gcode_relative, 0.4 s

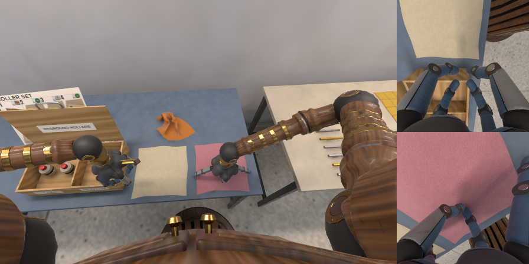R 376 -146 19, 0 0 -100, -100 1 0, 0, tips 0 -6 180, 146 0 158, 0 9 179, -146 0 158. L 359 321 158, 0 -1 -100, -71 -71 1, 33, tips 0 27 179, 27 0 179, 0 -26 178, -27 0 179. Base. Camera 102 -3 923, 52 -4 -86, -7 -100 0

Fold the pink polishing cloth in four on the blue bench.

T1 G91 G1 X-0.2 Y0.2 Z0.3 A0.0 B0.2 C0.1 S0.0
T1 M100 (thumb) 0.0 14.5 -7.5
T1 M100 (index) -4.3 0.0 3.8
T1 M100 (middle) 0.2 -20.6 -11.9
T1 M100 (ring) 4.4 0.0 3.8
T2 G91 G1 X-0.1 Y0.3 Z0.0 A0.0 B0.0 C0.0 S33.5
